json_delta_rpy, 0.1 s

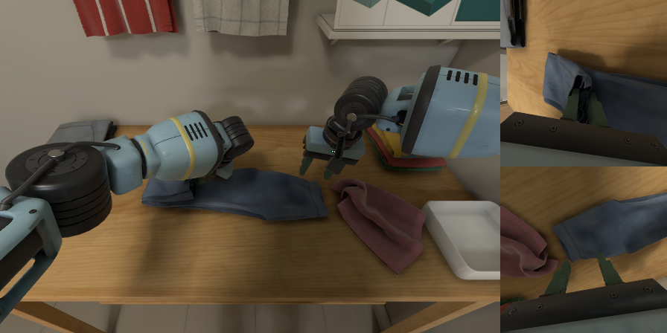R 584 -157 113, 17 14 -97, 9 98 16, 50. L 626 158 32, 10 59 -80, 0 -81 -59, 18. Base. Head 0 45. Camera 192 0 521, 71 0 -71, 0 -100 0

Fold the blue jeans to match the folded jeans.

{"right": {"position": {"x": 0.0, "y": -0.9, "z": -0.8}}, "left": {"grip": 0.17}}
